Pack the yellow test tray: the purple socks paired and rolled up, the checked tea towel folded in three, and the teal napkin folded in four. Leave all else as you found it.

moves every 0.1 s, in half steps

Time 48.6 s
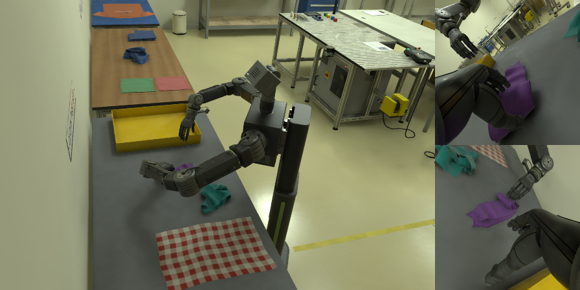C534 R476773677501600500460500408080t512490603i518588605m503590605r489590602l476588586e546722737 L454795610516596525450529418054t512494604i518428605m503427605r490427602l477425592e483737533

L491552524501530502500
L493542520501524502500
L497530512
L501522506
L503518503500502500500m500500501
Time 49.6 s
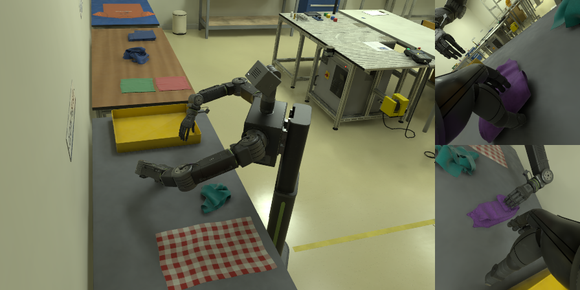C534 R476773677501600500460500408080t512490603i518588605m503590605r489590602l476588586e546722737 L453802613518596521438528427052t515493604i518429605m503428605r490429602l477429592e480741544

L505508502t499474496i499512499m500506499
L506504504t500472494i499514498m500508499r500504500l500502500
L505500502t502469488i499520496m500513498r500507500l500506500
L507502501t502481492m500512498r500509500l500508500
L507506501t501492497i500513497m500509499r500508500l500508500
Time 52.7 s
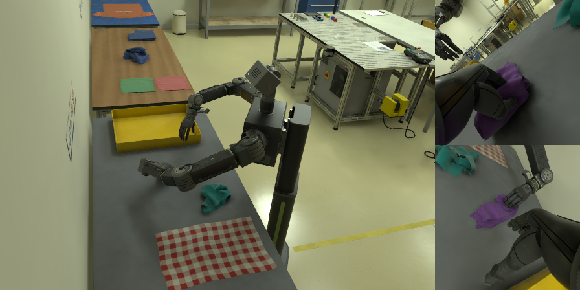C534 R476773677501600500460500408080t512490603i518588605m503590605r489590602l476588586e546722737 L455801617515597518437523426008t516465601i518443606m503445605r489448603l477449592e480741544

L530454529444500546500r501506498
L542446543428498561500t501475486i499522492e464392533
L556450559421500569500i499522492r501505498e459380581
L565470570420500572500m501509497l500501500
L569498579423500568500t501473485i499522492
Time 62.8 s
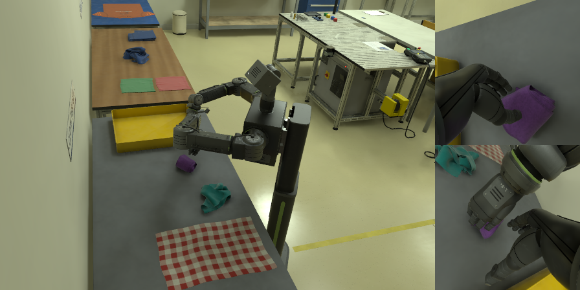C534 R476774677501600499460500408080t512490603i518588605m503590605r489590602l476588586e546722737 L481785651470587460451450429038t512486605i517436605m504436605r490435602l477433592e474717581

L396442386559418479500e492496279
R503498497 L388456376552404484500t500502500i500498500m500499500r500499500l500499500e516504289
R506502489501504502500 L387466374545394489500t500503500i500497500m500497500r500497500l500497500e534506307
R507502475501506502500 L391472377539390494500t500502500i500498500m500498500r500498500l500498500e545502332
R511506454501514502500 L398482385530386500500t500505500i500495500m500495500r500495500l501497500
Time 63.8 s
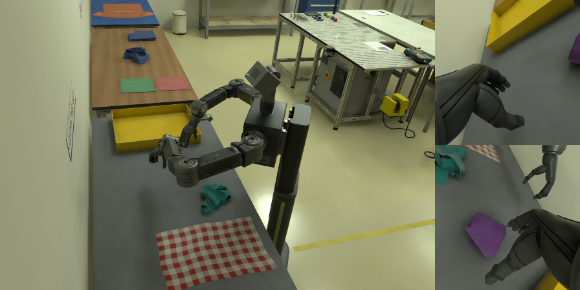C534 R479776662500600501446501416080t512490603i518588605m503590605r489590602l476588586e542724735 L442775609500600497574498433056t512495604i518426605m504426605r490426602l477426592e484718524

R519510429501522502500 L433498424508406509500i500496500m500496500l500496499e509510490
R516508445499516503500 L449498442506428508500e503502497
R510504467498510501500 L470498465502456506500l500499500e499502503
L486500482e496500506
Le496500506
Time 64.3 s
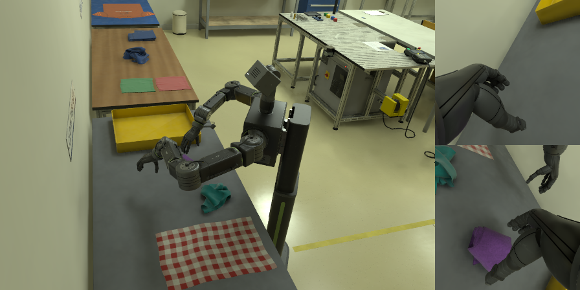C534 R482778651500600501437500422080t512490603i518588605m503590605r489590602l476588586e537726732 L432775598496600501597504474064t512499604i518423605m503422605r490423602l477421590e486719522

hold
R502498499 L502498499500498500500
hold
hold
hold
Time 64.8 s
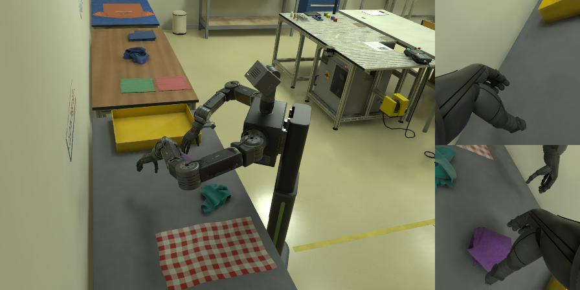C534 R482778651500600500437500423080t512490603i518588605m503590605r489590602l476588586e537726732 L432775598496600500597504476064t512499604i518423605m503422605r490423602l477421590e485719522

R497514493500496500500
R494530485500492500500
R485556476500488500500
R482576473500486500500
R484590474500486500500e469536468
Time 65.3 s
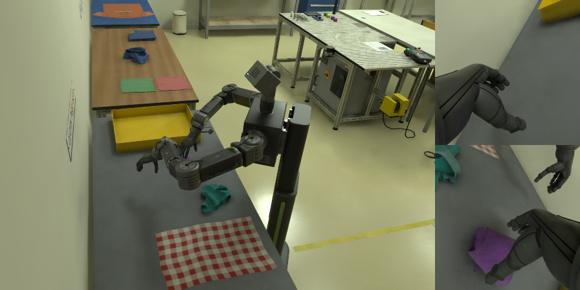C534 R479787647500600500442500419080t512490603i518588605m503590605r489590602l476588586e533730729 L432775598496600500597504476064t512499604i518423605m503422605r490423602l477421590e485719522

R489590479500488500500t500501500i500499500m500498500r500498500l500498501e477538471
R494584487t500506502i500497501
R499572494t500503501r500497500
R502554499t500505502i500501500r500497500l500498501
R503536501t500515502i500496501m500497500r500495500l500497502
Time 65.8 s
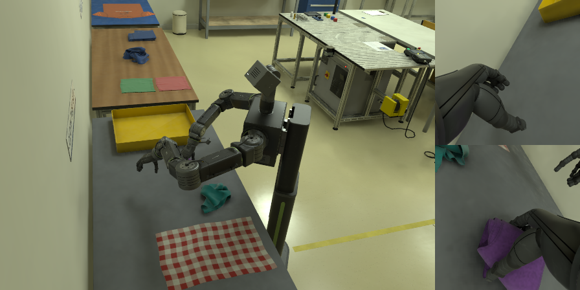C534 R478802645501600500445501416078t512495605i518585606m503588605r489586602l476585587e530737724 L432775598496600500597504476064t512499604i518423605m503422605r490423602l477421590e485719522

R503520501t501530501i500487502m500493500
Rt502539497i499481503m500489501
Rt502532494i499483501m500490500r500497500l500497501
Rt502527489i500480497m500479498r500494500l501495502
Rt501510494i500484495m500484498r500489500l501491503
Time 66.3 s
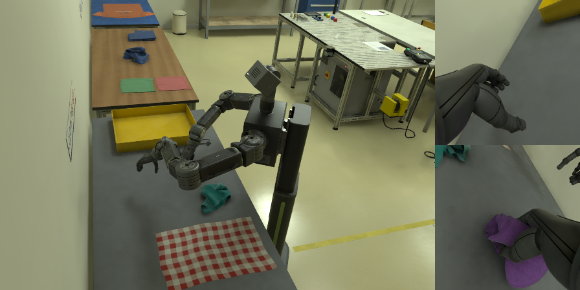C534 R478803645500600500445500416018t514535601i517564607m503568605r490579602l477580590e531738724 L432775598496600500597504476064t512499604i518423605m503422605r490423602l477421590e485719522

Rt500501498i500492497m500491499r500488500l500492502
Rt499493501i500498498m500499500r500493500l500494502
Rt499482503i500507500m500506500r500500501l500500501 L503498501
Rt499475503i501513501m500509501r500504500l500502500
Rt499477502i501513501m500508501r500503500l500502500
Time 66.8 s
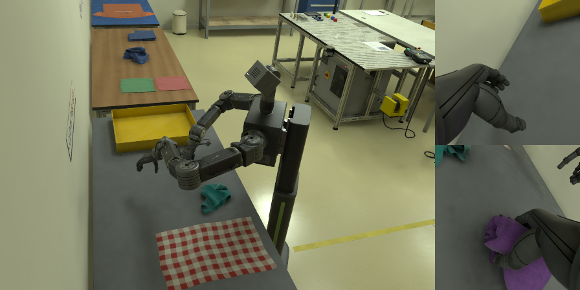C534 R478804645500600500445500416046t513513605i518570606m503572605r490574602l477575592e531738724 L432775598496600500597504476064t512499604i518423605m503422605r490423602l477421590e485719522

Rt499482500i500507500m500504500
Rt499489499
Rt500493499
Rt500501500i500499500m500498500r500498500l500498500
Rt500506500i500497499
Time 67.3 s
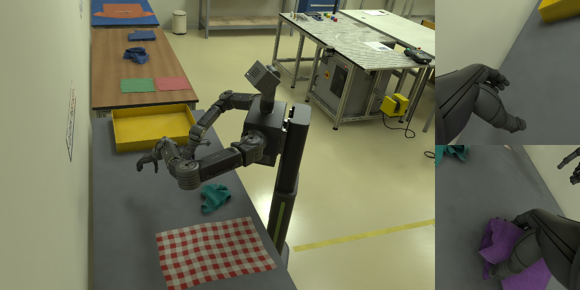C534 R478804645500600500445501416061t512500604i517574606m503573605r490573602l477573592e531738724 L432775598496600500597504476064t512499604i518423605m503422605r490423602l477421590e485719522

Ri500497500r500498500
Rt500503500i501500500r500498500
Rt501515500i500493500m500495500r500493500l500497499
Rt502527497i500486499m500491499
Rt502534492i499481497m500489498r500494500l500496499
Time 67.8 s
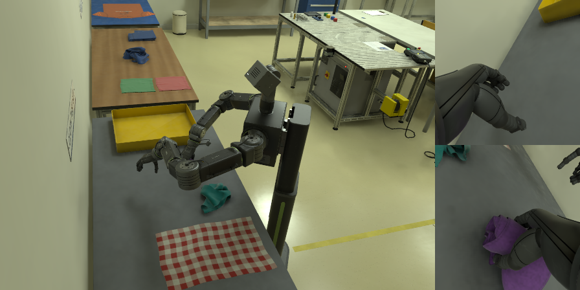C534 R478804645500600500445501416030t514522603i517562605m503566605r490567602l477567592e531738724 L432775598496600500597504476064t512499604i518423605m503422605r490423602l477421590e485719522

Rt502524493i500485497m500489498r500492500l499493499
Rt500510497i500491498m500492499r500491500l499493500
Rt500500501i500497500m500497500r500495500l500496500
Rt499490503i500504501m500504501r500502500l500503500
Rt498484503i500509501m500507501r500506500l500506500
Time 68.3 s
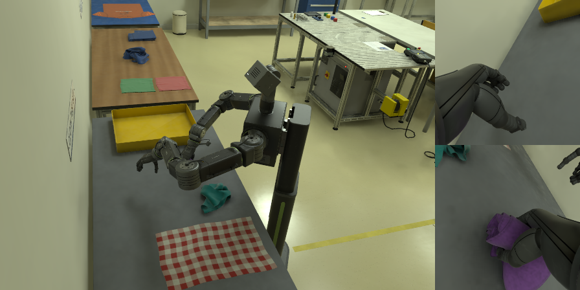C534 R478804645500600500445500416023t514525603i517559605m503561604r489562602l477564592e531738724 L432775598496600500597504476064t512499604i518423605m503422605r490423602l477421590e485719522

Rt498484502i500509501m500507501r500506500l500506500
Rt499487501i500507501m500504501
Rt499492500i500502500
Rt500495500
Rt500503500i500497500m500497500r500497500l500498500
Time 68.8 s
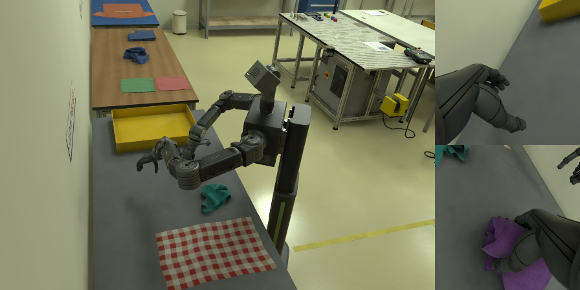C534 R478804645500600500445501416045t512509604i517566605m503566605r489566602l477568592e531738724 L432775598496600500597504476064t512499604i518423605m503422605r490423602l477421590e485719522

Rt501510500i500497500m500498500r500495500l500495500
Rt502524496i500490499m500495499
Rt503535489i500483496m500491497r500496500l500495500
Rt503533487i500481495m500488497r500495500l500495500
Rt502519492i500487496r500493500l500493500
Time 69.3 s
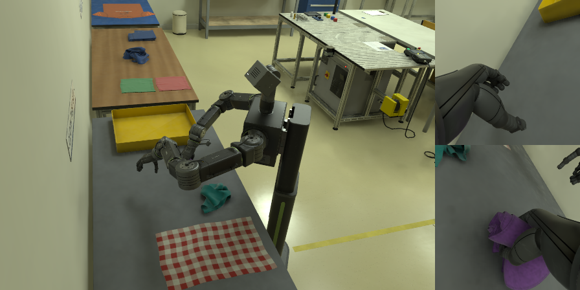C534 R478804645500600500445500416009t514534600i518556604m503557603r489560603l477561592e531738724 L432775598496600500597504476064t512499604i518423605m503422605r490423602l477421590e485719522

Rt501510497i499490498m500494500r500493500l500493500
Rt500509497r500494500
R502498499t499505499i500493499r500495499l500496500
R502486499t499502500i500494500r500495499l501496500
R502470499t499500501i500496500m501498500
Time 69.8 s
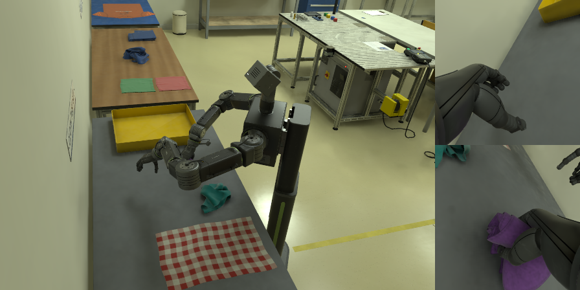C534 R478803645500600500445501416012t514530603i517555605m503554604r489553602l477554592e531738724 L432775598496600500597504476064t512499604i518423605m503422605r490423602l477421590e485719522

R503444501t499500500
R501420502t499500500i500498499r500497500l500498500
R501398508t499500500m500499500
R499386513t499500500i500499500e502438521
R499380522t499500500
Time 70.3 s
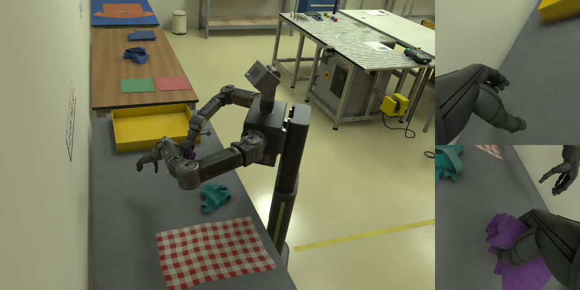C534 R477785647500600500445500416016t513525604i517554605m504554605r489551603l477552592e531731727 L432775598496600500597504476064t512499604i518423605m503422605r490423602l477421590e485719522

R499384529t499500500i500499500
R499402529
R500426524i501500500
R500454515t499501500
R501478508500500500500
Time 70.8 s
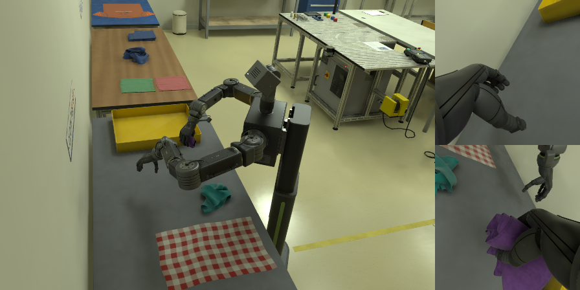C534 R477769651500600500445500416018t513524604i518555605m504554605r489550603l477551592e533721730 L432775598496600500597504476064t512499604i518423605m503422605r490423602l477421590e485719522

hold
Ri499500500
R502498499
Rm500501500
hold
Rt500501500
R501500497
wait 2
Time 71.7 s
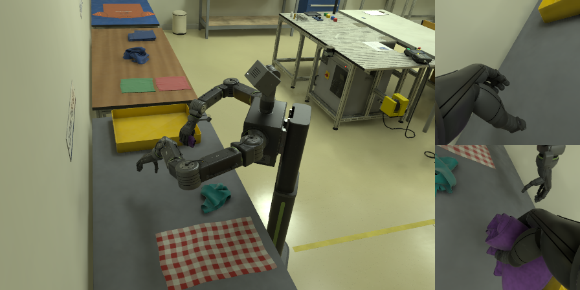C534 R477769651500600500445500416020t513523605i517555605m504555605r489550603l477551592e533721730 L432775598496600500597504476064t512499604i518423605m503422605r490423602l477421590e485719522

hold
R503498516500506500500 L502500504
R505498537500512500500 L502504510
R506496569500520500500 L501508517
R509496596500528500500 L500510526
R510496620500536500500 L498512531
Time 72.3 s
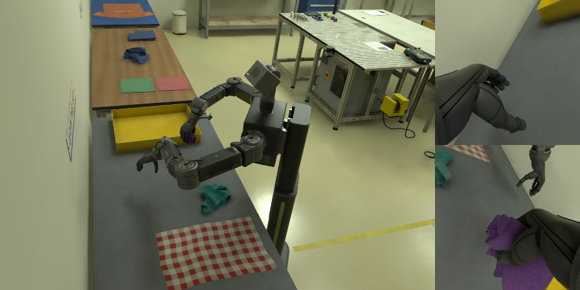C534 R477769660500600500438500422020t513523605i517555605m504555605r489550603l477551592e540721734 L432776600496600500597503476064t512499604i518423605m503422605r490423602l477421590e484720524

R511498632500540500500e597484543 L498512536
R512498639500542500500 L498514536
R510496639500542500500 L498514536
R510494639500542500500 L498516536
R510494639500542500500 L497516534
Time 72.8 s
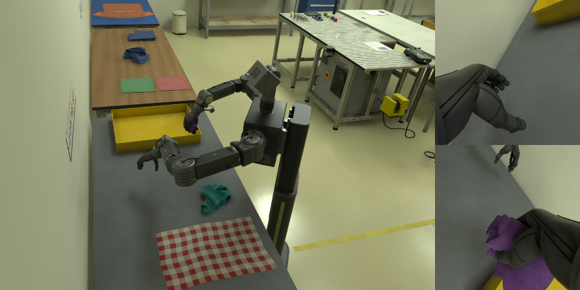C534 R479768687500600499418500442020t513523605i517555605m504555605r489550603l477551592e559718742 L431779607497600500597503476064t512499604i518423605m503422605r490423602l477421590e481722530

R510496639502542499500 L498516536
R511500637502542499500 L497514534
R510514629503538501500 L498512531502502499500
R506532615503532501500 L498510525
R501558593503522501500 L498506516
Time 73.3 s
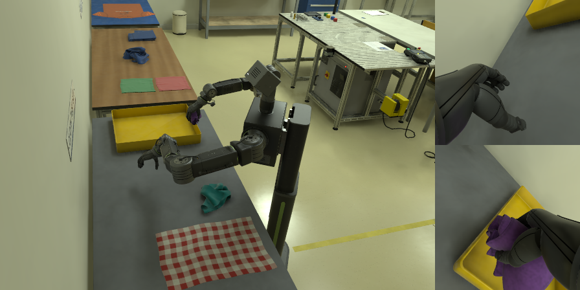C534 R480770714500600500406500466020t513523605i517555605m504555605r489550603l477551592e573717743 L430782614497600500597503475064t512499604i518423605m503422605r490423602l477421590e479724536

R492580569500514500500 L499504509501500502500
R481590543
R472592521e456524495
R462584503e442524492
R455578491503500501500
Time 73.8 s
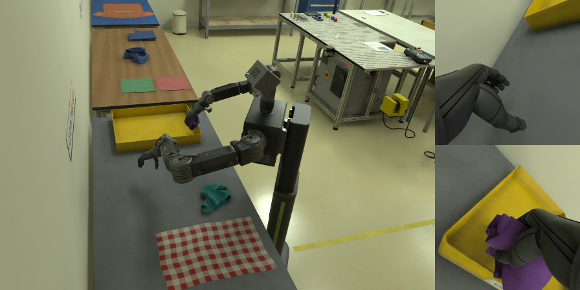C534 R476787723500600499404500472020t513523605i517555605m504555605r489550603l477551592e568721743 L430783615496600501597504475064t512499604i518423605m503422605r490423602l477421590e478725538

R452570486
R456566484
R463556485t499500500i500501500m500501501r500502500l500502500
R472546486t500499500m500502500r500505500l500506500
R483530490t500493500i500508500m500508500r501513500l500510500
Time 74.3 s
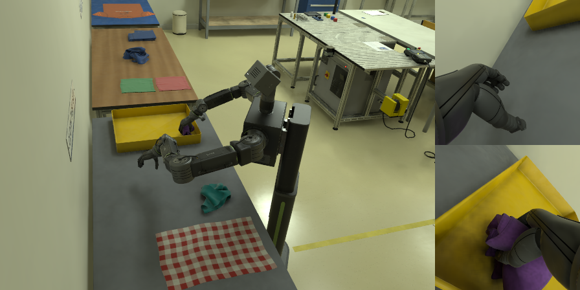C534 R468800721500600500404500472021t513522605i517556605m504556605r489553603l477554592e558727740 L430783615496600501597504475064t512499604i518423605m503422605r490423602l477421590e478725537

R492516492t500493500m500508500l500509500
R496506495t500493500i500507500l500508499
Ri500502500
R501500497t500499500
Rt500501500
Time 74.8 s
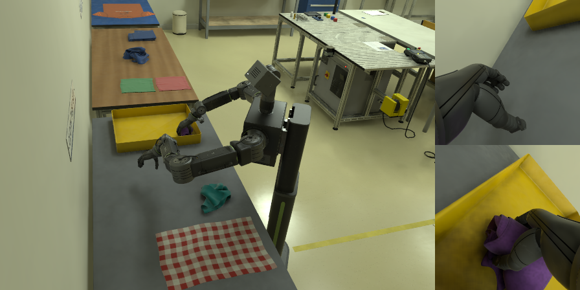C534 R466802721500600500404500472037t513514605i517564605m504564605r490564603l477565591e556728739 L430783615496600501597504475064t512499604i518423605m503422605r490423602l477421590e478725537

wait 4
Rt500498500i500502500m500503500r500503499l500503500
R501496497 L501498497
Rt500495500i500505500m500505500r500505500l501503500
Rl501503500
Rl500502500
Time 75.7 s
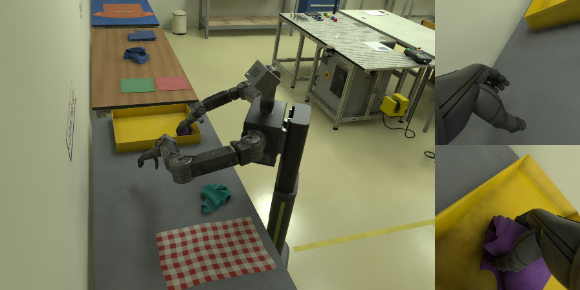C534 R466802721500600500404500472045t513510605i517568606m504568605r490569602l477569591e556728739 L430783615496600501597504475064t512499604i518423605m503422605r490423602l477421590e478725537

Rt500498500i500502500m500502500r500502500l500503500
Rt500497500i500503500m500503500r500503500l500504500
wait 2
Rt500497500i500503500m500503500r500503500
Rt500497500i500503500m500503500r500504500l500501500
Rr500503500
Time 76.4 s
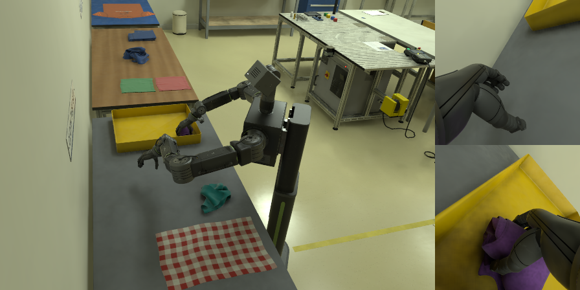C534 R466802721500600500404500472056t513505605i517574606m503574605r490574602l477575591e556728739 L430783615496600501597504475064t512499604i518423605m503422605r490423602l477421590e478725537

hold
Rt500496500i500503500m500503500r500503500l500502499
Rm500503500l500503499
Rl500502500
hold
R501494497i500501500m500501500l500501500
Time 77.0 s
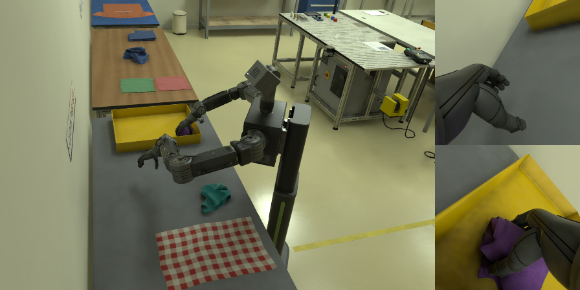C534 R466802721500600500404500472064t513501605i517577606m503577605r490578602l477577591e556728739 L430783615496600501597504475064t512499604i518423605m503422605r490423602l477421590e478725537

R501480497
R502460499i500501500m500501500r500501500l500502499
R502428499
R501402497
R498386490
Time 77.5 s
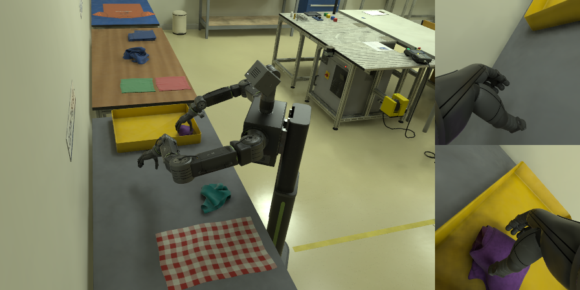C534 R466791720499600500404499472065t513501605i517578606m503578605r490579602l477579590e558725741 L430783615496600501597504475064t512499604i518423605m503422605r490423602l477421590e478725537

R493384479
R481400456e485468500
R469424433e462476492
R456452408500504500500e436484484
R448478390500512500500t500499500i500501500e419498474
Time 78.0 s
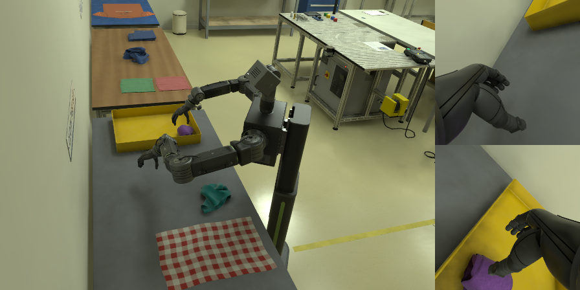C534 R461774709500600500404500473065t513501605i517578606m503578605r490579602l477579590e555719740 L430783615496600501597504475064t512499604i518423605m503422605r490423602l477421590e478725537

R442500381501530502500t500505500i500498500m500498500
R443518378499546503500t500501500i500499500m500499500r500499500
R446532384501560506500t500506500i500497500m500498500
R450540393499568507500t500498500i500501500m500501500l500499501
R459536411501562506500i500501500m500501500
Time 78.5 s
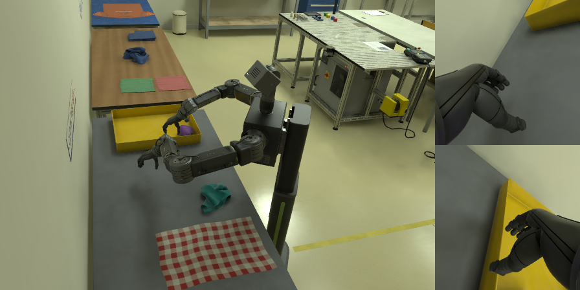C534 R450779687499600500400499507061t513503605i518577606m503577605r490578602l477579590e536724732 L430783615496600501597504475064t512499604i518423605m503422605r490423602l477421590e478725537

R469528433501550506500m500501500l499500500
R483518460
R493510479500516504500l500501500
hold
hold
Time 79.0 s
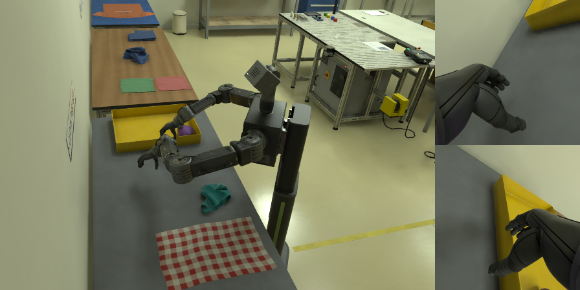C534 R446782680496600501403496525064t513501605i518578606m503578605r490578602l477578590e527728725 L430783615496600501597504475064t512499604i518423605m503422605r490423602l477421590e478725537

R502500499500500500500
hold
B499502502
B494507508
B487515516
B480524525
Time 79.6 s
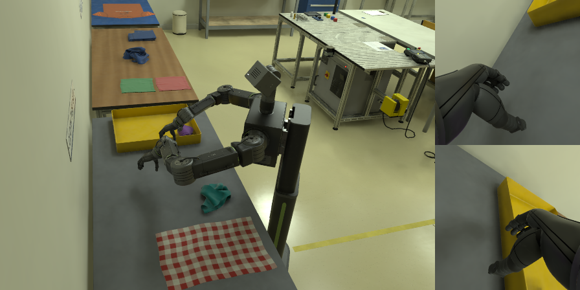C534 R446783675497600500403497522064t513501605i518578606m503578605r490578602l477579590e527728720 L431783609497600500597503478064t512499604i518423605m503422605r490423602l477421590e482725531

L504496489502500499500 B473531533
R503494492 B467537541
B463543547
B459547551
B456550554
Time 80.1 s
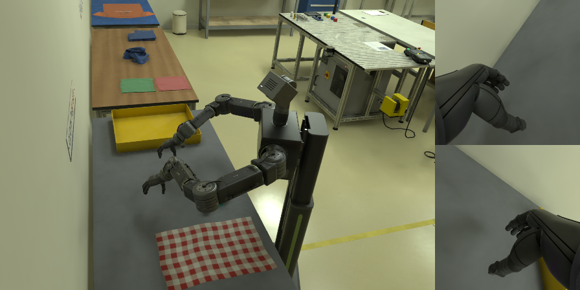C534 R451782629497600500400497507064t513501605i518578606m503578605r490578602l477579590e523728687 L446783562497600500600503493064t512499604i518423605m503422605r490423602l477421590e508725494

R504498498 B454551557
B453552558
B454551557
B456549554
B459546551
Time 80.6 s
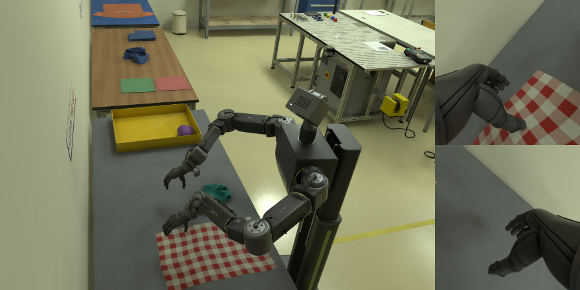C534 R469782571496600499401496487064t513501605i518578606m503578605r490578602l477579590e527728643 L477782504497600500599503513064t512499604i518423605m503422605r490423602l477421590e551725451

B463541546
B469536539
B475529532
B482522524
B488514515
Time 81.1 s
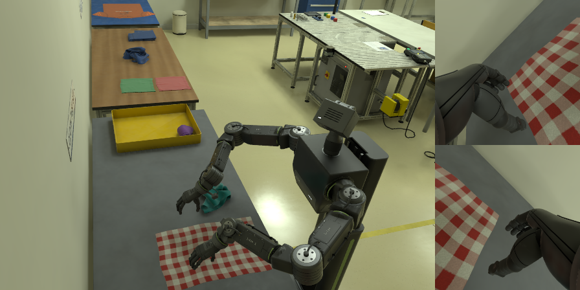C534 R486782536496600499404496473064t513501605i518578606m503578605r490578602l477579590e534728615 L504782470497600500596503527064t512499604i518423605m503422605r490423602l477421590e584725428

hold
hold
hold
hold
hold
